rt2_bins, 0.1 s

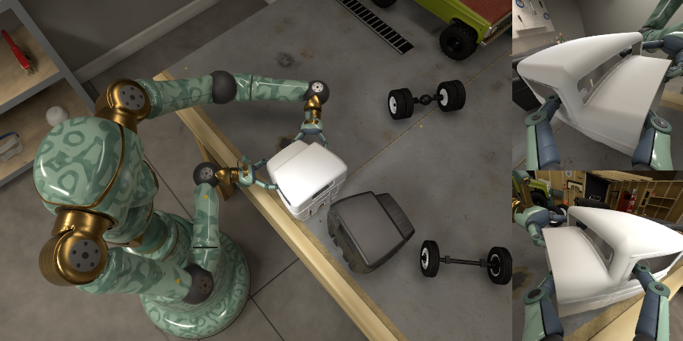R 380 122 85, 97 18 -13, 21 -94 25, 62, tips 0 -37 97, 0 35 97. L 449 181 83, -5 -99 -14, -96 9 -25, 62, tips 0 38 97, 0 -35 97. Camera 444 -297 963, -12 43 -89, 99 12 -8

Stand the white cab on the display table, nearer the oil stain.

0 128 128 128 128 128 128 76 128 126 128 128 126 128 128 128 128 128 128 128 72 128 128 128 128 130 128
